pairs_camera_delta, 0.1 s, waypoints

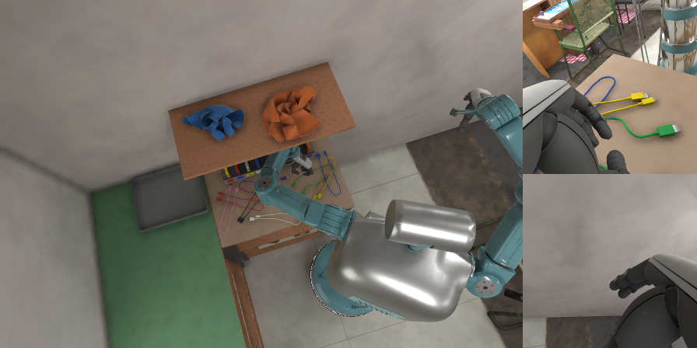R 633 -188 1066, 9 33 94, 39 -88 27, 96, tips 15 -12 123, 21 106 124, 4 106 125. L 192 5 1658, -8 62 78, -98 -17 3, 9, tips 17 -29 106, 18 -62 107, 6 -44 74. Base. Camera 1653, -9 -33 -94

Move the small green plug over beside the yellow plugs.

R: position x=+0 y=+1 z=+0 rotation rx=+0.1 ry=+0.0 rz=+0.0 | L: position x=-18 y=+15 z=+24 rotation rx=+2.5 ry=+3.5 rz=+12.9 grip=-3 thumb thumb_x=+0 thumb_y=-2 thumb_z=+1 index index_x=+0 index_y=-2 index_z=+1 middle middle_x=+0 middle_y=+0 middle_z=+1 | base forward=+0 left=+0 turn_left=+0.0
